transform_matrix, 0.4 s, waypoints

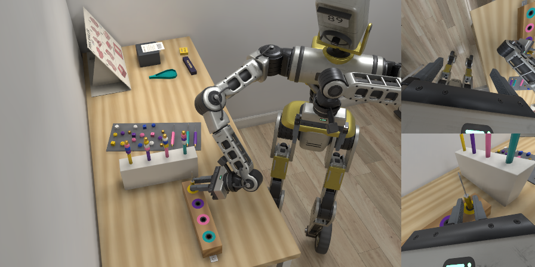R 445 -392 80, 2 -93 -38, -100 -2 0, 22. L 402 -33 340, 0 0 -100, 0 -100 0, 110. Base. Camera 1224 -125 1113, -69 -21 -69, -28 96 -2
right matrix: 0.007 -1.000 0.021 0.445 -0.378 -0.022 -0.926 -0.392 0.926 -0.001 -0.378 0.080; gripper: 0.022
left matrix: 1.000 0.000 0.000 0.402 0.000 -1.000 0.000 -0.033 0.000 0.000 -1.000 0.340; gripper: 0.110
base: 0.000 0.000 0.000

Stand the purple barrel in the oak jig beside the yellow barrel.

right matrix: -0.082 -0.996 0.032 0.430 -0.447 0.008 -0.894 -0.376 0.891 -0.088 -0.446 0.100; gripper: 0.020
left matrix: 1.000 0.000 0.000 0.402 0.000 -1.000 0.000 -0.034 0.000 0.000 -1.000 0.340
